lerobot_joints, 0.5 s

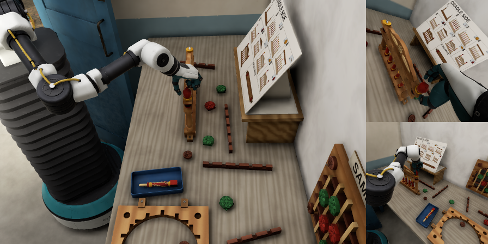R joints 3 69 100 63 -60 11, 462 -522 253, 0 0 -100, 100 0 0, 44, tips 15 17 124, 24 76 125, 6 76 125, -10 41 64, -22 40 56. Torso joints 448. Base. Camera 42 -1302 1024, 31 61 -73, 86 -51 -6
{"j1.pos": 2.7, "j2.pos": 68.8, "j3.pos": 99.6, "j4.pos": 62.7, "j5.pos": -59.7, "j6.pos": 10.5, "grip.pos": 46, "thumb_x.pos": 15.2, "thumb_y.pos": 16.9, "thumb_z.pos": 123.9, "index_x.pos": 24.1, "index_y.pos": 76.0, "index_z.pos": 124.9, "middle_x.pos": 6.0, "middle_y.pos": 75.8, "middle_z.pos": 124.9, "ring_x.pos": -9.6, "ring_y.pos": 40.6, "ring_z.pos": 64.1, "little_x.pos": -22.0, "little_y.pos": 40.0, "little_z.pos": 56.3, "t1.pos": 447.9, "forward.pos": 0.0, "left.pos": 0.0, "turn_left.pos": 0.0}

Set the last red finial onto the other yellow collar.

{"j1.pos": 7.7, "j2.pos": 66.1, "j3.pos": 106.3, "j4.pos": 58.7, "j5.pos": -68.3, "j6.pos": 15.9, "grip.pos": 46, "thumb_x.pos": 15.3, "thumb_y.pos": 16.5, "thumb_z.pos": 123.9, "index_x.pos": 24.4, "index_y.pos": 76.0, "index_z.pos": 125.0, "middle_x.pos": 6.4, "middle_y.pos": 76.3, "middle_z.pos": 124.8, "ring_x.pos": -9.7, "ring_y.pos": 40.4, "ring_z.pos": 65.1, "little_x.pos": -21.9, "little_y.pos": 39.9, "little_z.pos": 58.9, "t1.pos": 447.9, "forward.pos": 0.0, "left.pos": -0.1, "turn_left.pos": 0.0}
